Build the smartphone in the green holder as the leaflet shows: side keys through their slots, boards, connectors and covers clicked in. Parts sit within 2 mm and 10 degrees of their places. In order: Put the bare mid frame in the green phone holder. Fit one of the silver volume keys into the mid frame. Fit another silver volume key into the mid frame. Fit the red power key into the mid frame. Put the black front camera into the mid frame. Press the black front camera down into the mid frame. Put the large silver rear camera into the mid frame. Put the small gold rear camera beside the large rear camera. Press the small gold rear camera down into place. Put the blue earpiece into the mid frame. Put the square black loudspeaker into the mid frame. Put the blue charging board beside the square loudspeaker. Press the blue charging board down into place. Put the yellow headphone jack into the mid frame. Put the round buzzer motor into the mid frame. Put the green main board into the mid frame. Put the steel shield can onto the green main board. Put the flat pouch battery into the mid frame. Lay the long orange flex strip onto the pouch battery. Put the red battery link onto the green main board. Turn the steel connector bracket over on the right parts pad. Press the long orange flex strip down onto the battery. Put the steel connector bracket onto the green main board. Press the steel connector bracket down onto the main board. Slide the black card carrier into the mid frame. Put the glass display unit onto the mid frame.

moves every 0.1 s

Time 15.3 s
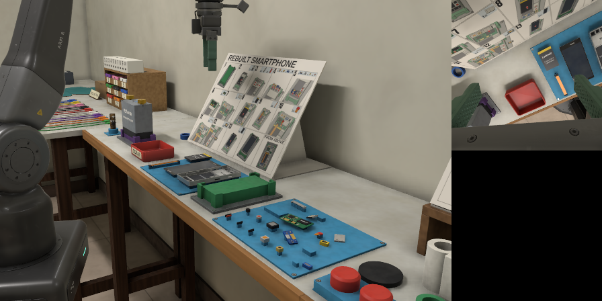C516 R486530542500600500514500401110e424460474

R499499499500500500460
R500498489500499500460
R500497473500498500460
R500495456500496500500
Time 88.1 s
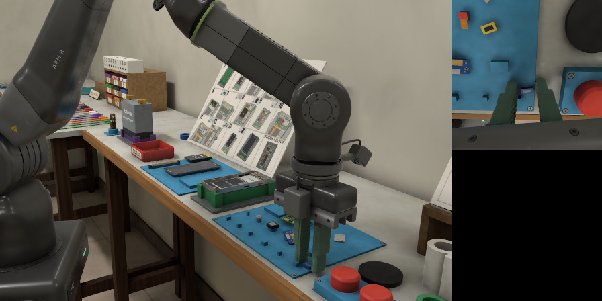C516 R526587394500600500560500420022e461470423

hold
hold
hold
R499498501
R499491501
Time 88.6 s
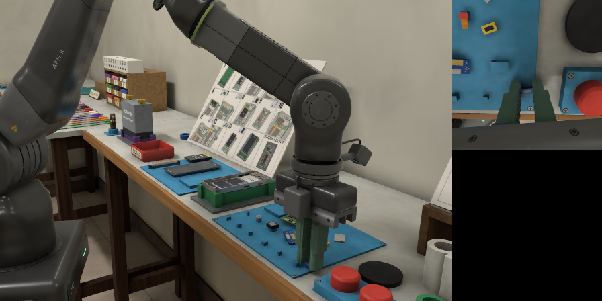C516 R526587394500600500560500420013e461470423

R498485501500501500500
R496489506500506500500
R495498511500510500500
R496506509500508500500
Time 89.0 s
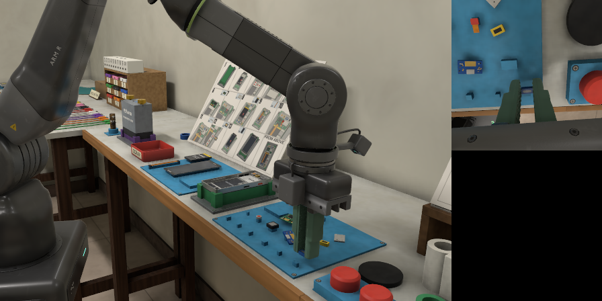C516 R525584397500600500552500415013e458468424

R498509504
R499508500
R499505500
hold
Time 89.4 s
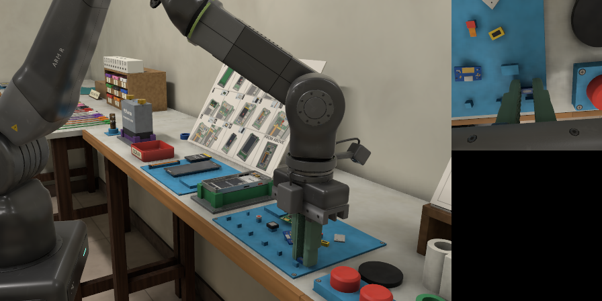C516 R525587397500600500551500414013e460469424

R499500500500500499505
hold
hold
hold
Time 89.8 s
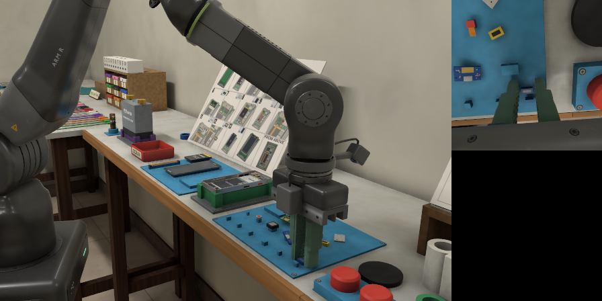C516 R525587397500600500551500414018e460469424

R499499501
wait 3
R499492500
R498485500500500500503
R495485498
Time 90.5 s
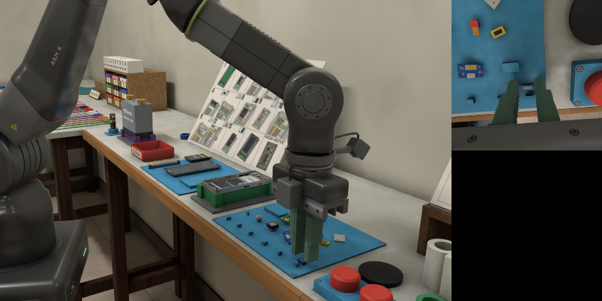C516 R525584397500600500551500414018e458467424

R492491496
R493496497
R497498499
hold
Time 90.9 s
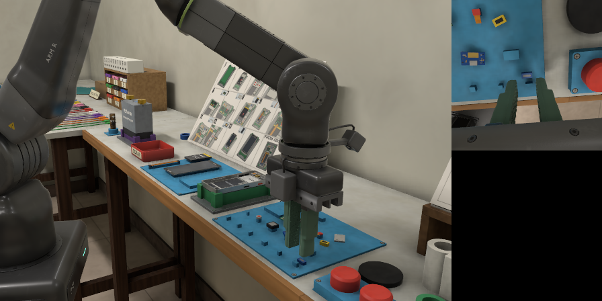C516 R523582395500600500551500414021e455466424

hold
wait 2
R499506500
R499513500
R499512501
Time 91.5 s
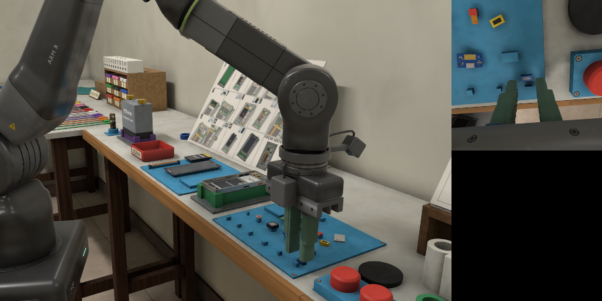C516 R523585395500600500551500414021e457467424

R499506501
hold
R499501500
R499500500500500500489
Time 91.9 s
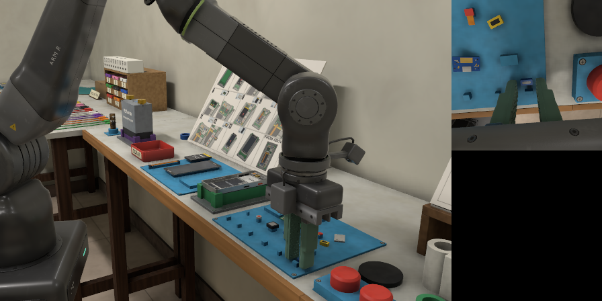C516 R523587395500600500551500414021e458468424

hold
hold
hold
hold
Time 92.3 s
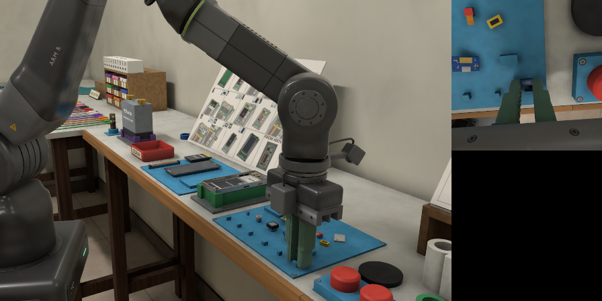C516 R523587395500600500551500414013e458468424

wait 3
R499495501
R499491501
R499489501
R499489502
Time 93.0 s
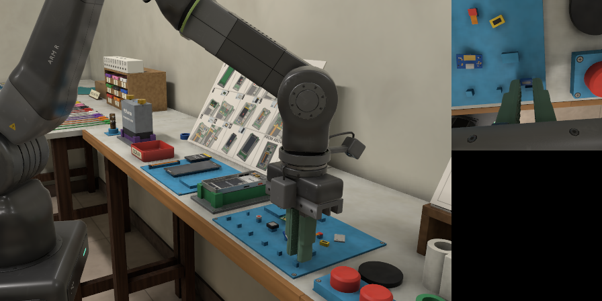C516 R523584395500600500551500414013e457467424

R498486513
R496484526
R493484543
R492487555
